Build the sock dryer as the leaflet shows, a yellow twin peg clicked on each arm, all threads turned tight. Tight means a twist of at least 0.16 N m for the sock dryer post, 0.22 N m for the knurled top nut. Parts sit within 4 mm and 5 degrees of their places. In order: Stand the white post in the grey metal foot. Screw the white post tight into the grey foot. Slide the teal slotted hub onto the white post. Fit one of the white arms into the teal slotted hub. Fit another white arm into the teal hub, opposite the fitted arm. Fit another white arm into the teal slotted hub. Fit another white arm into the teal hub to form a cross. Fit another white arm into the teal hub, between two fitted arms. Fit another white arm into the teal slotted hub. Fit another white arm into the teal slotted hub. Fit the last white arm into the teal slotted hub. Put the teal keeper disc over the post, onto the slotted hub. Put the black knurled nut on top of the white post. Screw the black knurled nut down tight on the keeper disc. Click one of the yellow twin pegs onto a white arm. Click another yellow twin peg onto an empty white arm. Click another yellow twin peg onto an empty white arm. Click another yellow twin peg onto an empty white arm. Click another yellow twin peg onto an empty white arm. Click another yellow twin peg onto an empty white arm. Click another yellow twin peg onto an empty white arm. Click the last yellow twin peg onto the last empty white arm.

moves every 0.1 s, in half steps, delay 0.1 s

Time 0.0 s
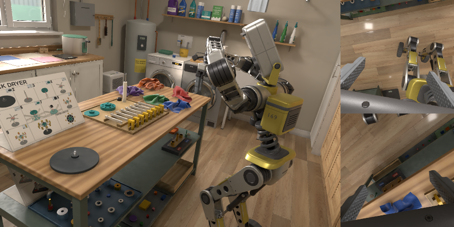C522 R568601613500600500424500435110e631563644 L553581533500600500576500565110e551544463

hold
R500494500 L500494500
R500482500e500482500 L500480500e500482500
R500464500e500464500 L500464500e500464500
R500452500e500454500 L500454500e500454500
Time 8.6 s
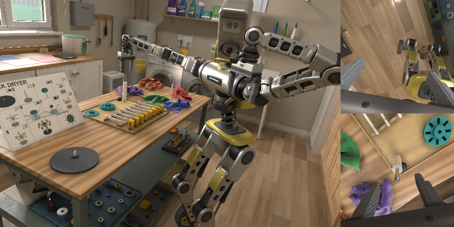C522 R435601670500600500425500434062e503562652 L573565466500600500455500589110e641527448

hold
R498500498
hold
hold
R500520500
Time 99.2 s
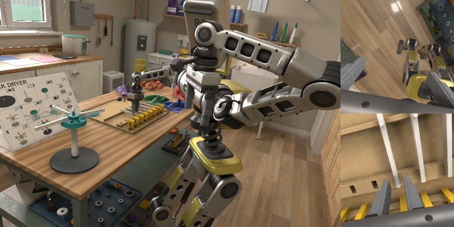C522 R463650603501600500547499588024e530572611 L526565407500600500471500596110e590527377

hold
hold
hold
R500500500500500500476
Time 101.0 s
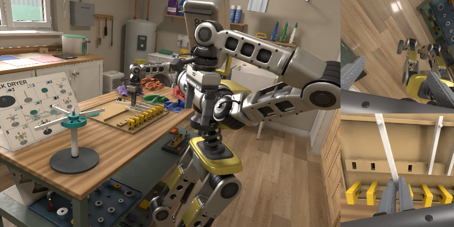C522 R459632591500600500513500599007e528571612 L526565407500600500471500596110e590527377

R484466443500462500500
R484466441500462500500
R484464441500462500500
R484464443500462500500
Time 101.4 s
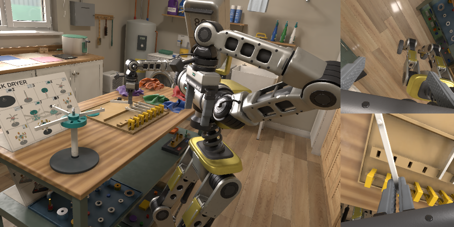C522 R456624579500600500484500599007e519570611 L526565407500600500471500596110e590527377

R484466443498462500500
R482466441498462500500
R482466441500460500500
R484464441500460500500
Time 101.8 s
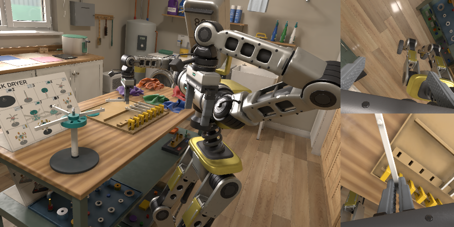C522 R452616566500600500457500590007e508568610 L526565407500600500471500596110e590527377

R484464443500462500500
R484466443500462500500
R484468441500462500500
R482468441500462500500
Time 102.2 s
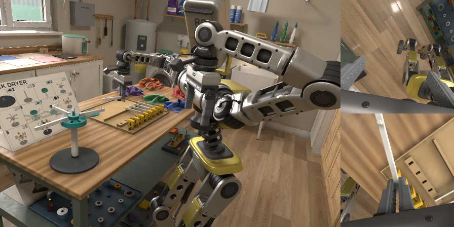C522 R449609554500600500432500574007e495566605 L526565407500600500471500596110e590527377

R482468441500462500500
R482470439500462500500
R483474437498462500500e448476465
R483476437498462500500e449476461
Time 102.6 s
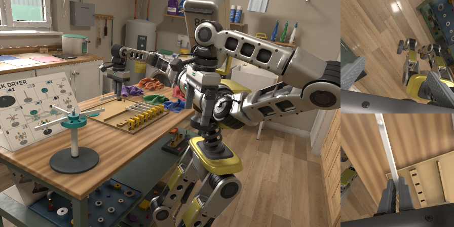C522 R445602541500600500414500551007e483562598 L526565407500600500471500596110e590527377

R483478437500462500500
R483482437500462500500
R481482437500462500500
R481484435500462500500
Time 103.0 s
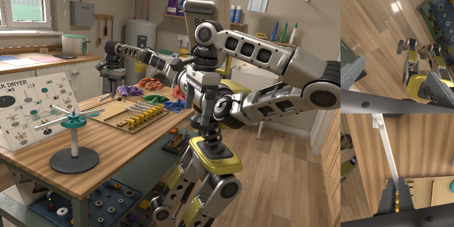C522 R441598529500600500404500528007e474559591 L526565407500600500471500596110e590527377

R481486433500462500500
R481488435498462500500
R481490435498460502500
R481494433500460502500e468486441
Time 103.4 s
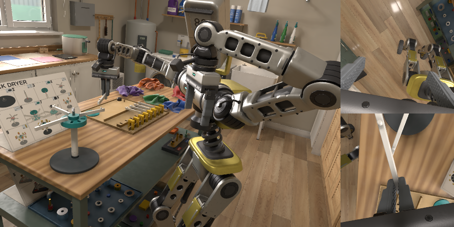C522 R437595514501600500400501499007e465556579 L526565407500600500471500596110e590527377

R481496433500462500500e470488439
R481496433500462500500e474490440
R481498433498462500500
R481500433498462502500
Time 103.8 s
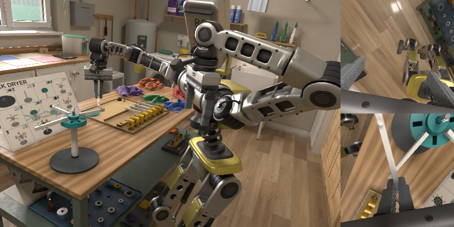C522 R432594498501600501406501467007e457553562 L526565407500600500471500596110e590527377

R481500435500462502500
R481500435500462502500
R481502433500462500500
R481504433500462500500
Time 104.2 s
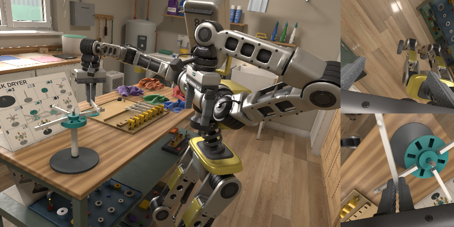C522 R429593486500600500417500444007e454553551 L526565407500600500471500596110e590527377

R481508435500462500500
R485516445498466502500
R489520460498472502500
R493514481500484500500
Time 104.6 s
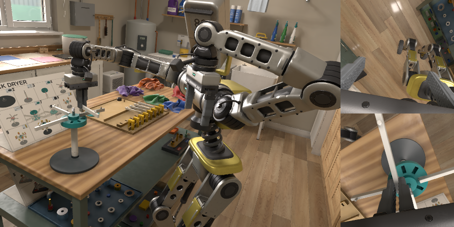C522 R425595472500600500435500424007e452554537 L526565407500600500471500596110e590527377

R497506494
hold
hold
R502516500
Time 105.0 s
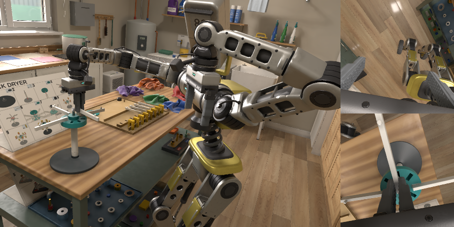C522 R424597469500600500441500419007e452555534 L526565407500600500471500596110e590527377

R502532500
R500534502
R500524502
R500518500
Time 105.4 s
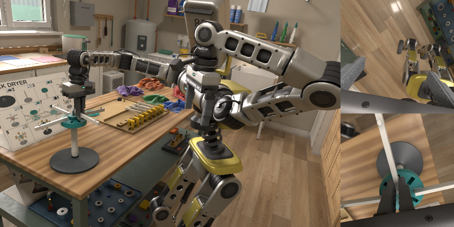C522 R424602469500600500441501419007e452557535 L526565407500600500471500596110e590527377

R500514500
R500510500
hold
hold
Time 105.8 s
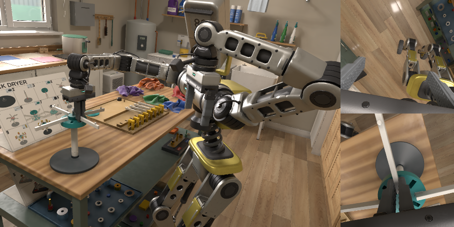C522 R424606469500600500441500419007e452559535 L526565407500600500471500596110e590527377

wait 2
R500508500
R500516500500500500510
R500514500
hold
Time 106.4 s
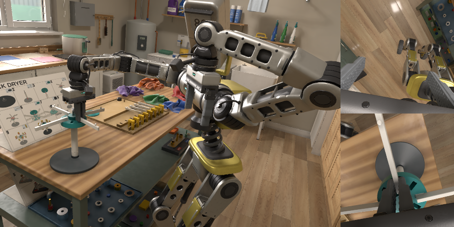C522 R424608469500600500441500419017e451560536 L526565407500600500471500596110e590527377

hold
hold
hold
R500478502
R503456510500500500507
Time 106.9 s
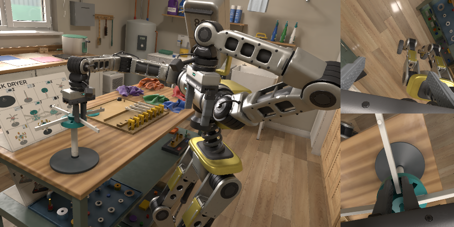C522 R424608469500600500441501419017e451560536 L526565407500600500471500596110e590527377

R512456542
R523470578500498500500
R529484599500496500500
R532494605500496500500
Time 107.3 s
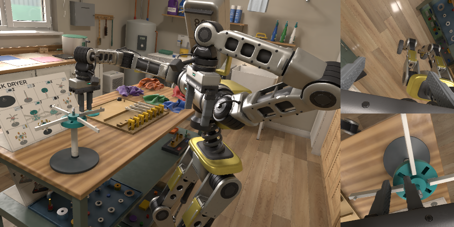C522 R428599481500600500442500419024e452557545 L526565407500600500471500596110e590527377

R534500606e529500607
R532502605500498498500
R532504605500496498500
R531508607
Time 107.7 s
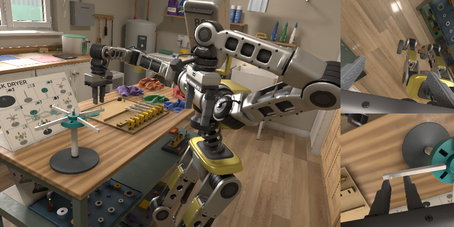C522 R435599506500600500444499417024e461558573 L526565407500600500471500596110e590527377

R531512607
R532516605500496498500
R532520603
R532524603502498500500
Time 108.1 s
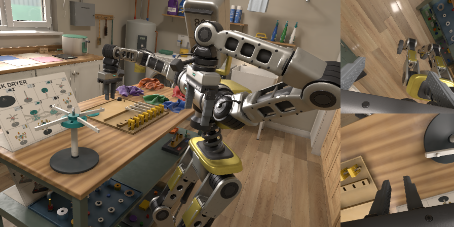C522 R442602526500600499446499416024e471561588 L526565407500600500471500596110e590527377

R532528603502498500500
R530530601500496498500
R529536599
R529540599502498500500
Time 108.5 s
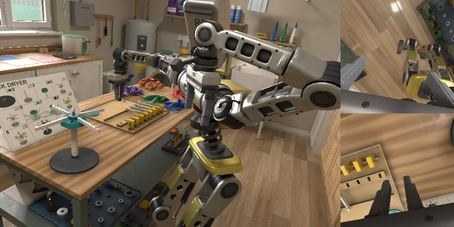C522 R448608548500600499448499415024e490566603 L526565407500600500471500596110e590527377

R531542597502496500500
R531542597
R529542597500498500500e591512517 Le500500500
R529542597500498500500
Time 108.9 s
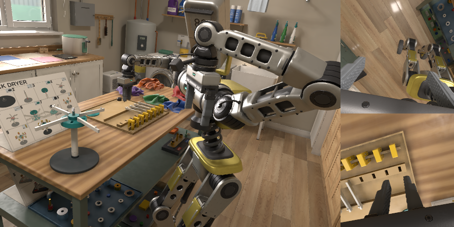C522 R456619572500600500449500414024e517568611 L526565407500600500471500596110e590527377

R529544597500496500500
R529544597
R529542597502498500500e559500496
R529544597502498500500e551504495
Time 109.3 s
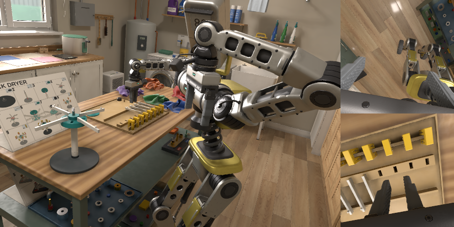C522 R461627591500600499451500413024e529569612 L526565407500600500471500596110e590527377

R527546593500496500500e539502495
R524548588e527500496
R519544565502498500500e519504497
R513538540
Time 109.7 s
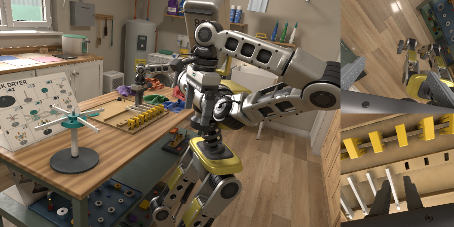C522 R468638611500600500453500412024e538570611 L526565407500600500471500596110e590527377

R506520517
R501506504
R500500500
hold
R498504500
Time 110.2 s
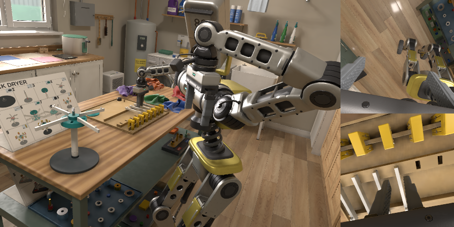C522 R468641614500600500453500412024e539570611 L526565407500600500471500596110e590527377

R498524500
R500546500
R500552500
R500546500
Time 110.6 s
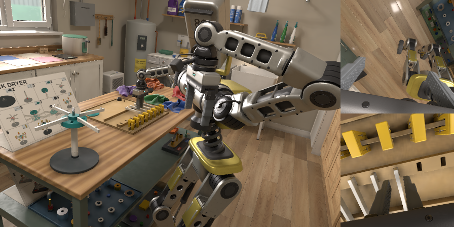C522 R468648614500600500453500412024e536570611 L526565407500600500471500596110e590527377

R500526500e492506501
R500508500e500506500
Re506506499
hold
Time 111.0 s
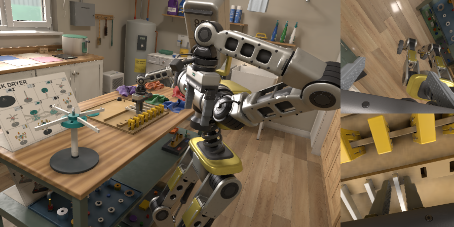C522 R468652614500600500453500412024e535571611 L526565407500600500471500596110e590527377

hold
R500502500500500500476
hold
hold
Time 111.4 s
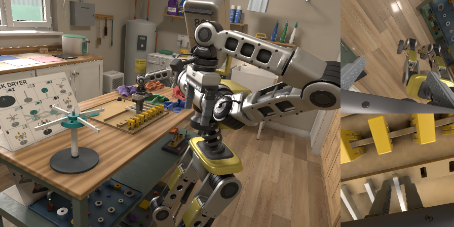C522 R468653613500600500453500412007e535571611 L526565407500600500471500596110e590527377

hold
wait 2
R500476500
R500452498500502500500
R496436485500514500500
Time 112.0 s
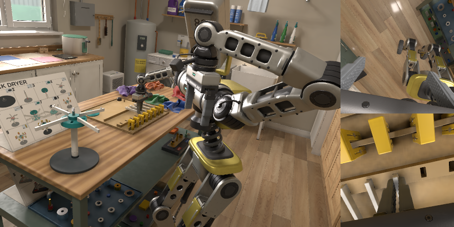C522 R468649614500600500453500412007e537570611 L526565407500600500471500596110e590527377

R490434468500526500500
R485442451500534500500
R482454439498536500500e484502502
R479462430498538500500e475508503
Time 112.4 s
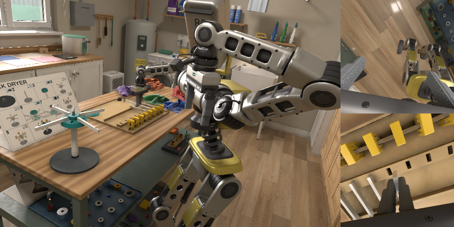C522 R466637607499600501439500421007e537569611 L526565407500600500471500596110e590527377

R478466428500538500500e467504504
R478470426500538500500e461504503
R478470426498538500500
R478470426498538500500
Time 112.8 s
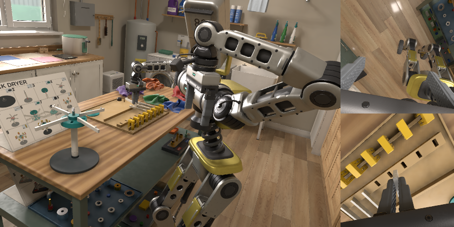C522 R462630592500600501419500441007e531570611 L526565407500600500471500596110e590527377

R478470426500538500500
R476470426500538500500
R478470426498540500500
R478470426498540500500
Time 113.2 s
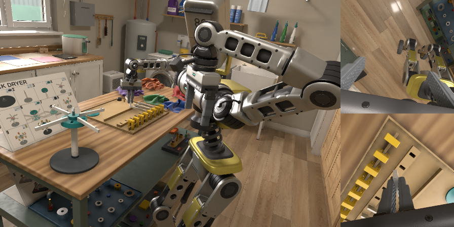C522 R457623576500600500406500466007e520569611 L526565407500600500471500596110e590527377

R478470426500538500500
R476470426500538500500
R478470426500538500500
R478468428500538500500
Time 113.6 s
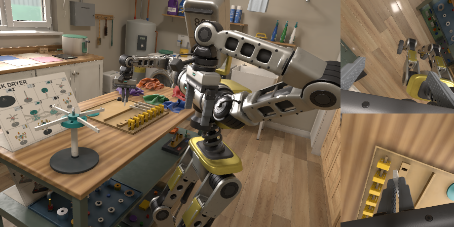C522 R451616558500600500400500498007e501567607 L526565407500600500471500596110e590527377

R478468428500538500500
R478470426500538500500
R478472426498538500500
R476470426498540500500
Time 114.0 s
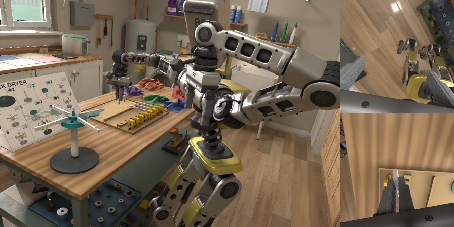C522 R447610544500600501402500522007e489565602 L526565407500600500471500596110e590527377

R478470426500540500500e438474451
R478470426500538502500e443470448
R478470426500538502500e445476444
R478474426500538500500
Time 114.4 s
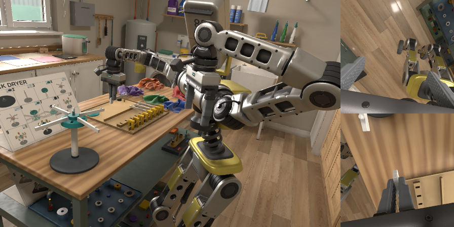C522 R441602526500600500415500552007e472559588 L526565407500600500471500596110e590527377

R476476426500538500500
R476476424500538500500
R476480424500538500500
R476482424500538502500
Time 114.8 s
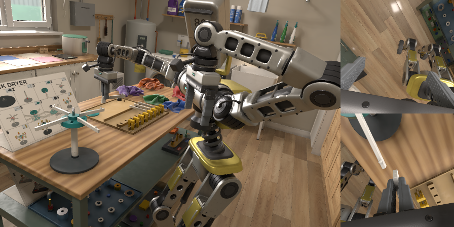C522 R436597510501600501433500574007e462555573 L526565407500600500471500596110e590527377

R477484422500538502500
R477488422498538502500
R477492422498538500500
R477498422500538500500
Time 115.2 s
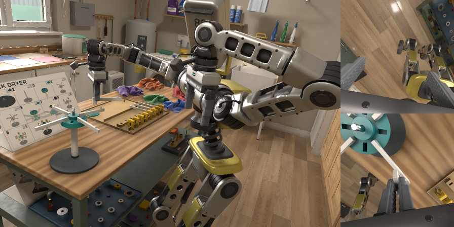C522 R432594495500600500454500589007e457553561 L526565407500600500471500596110e590527377

R476504424500536502500
R482516439500530502500
R487522460500524500500
R493516481500514500500
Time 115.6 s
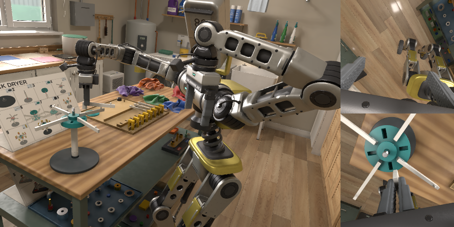C522 R427595479500600500479500598007e453552546 L526565407500600500471500596110e590527377

hold
hold
R502500500
R500504500
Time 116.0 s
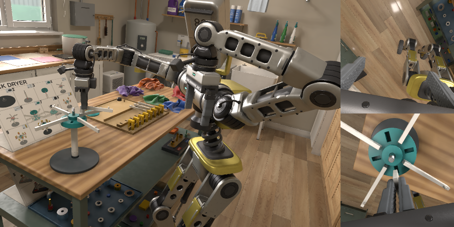C522 R426597477500600500485500599007e453553543 L526565407500600500471500596110e590527377

R500518500
R500532502
R500532502
R500524500
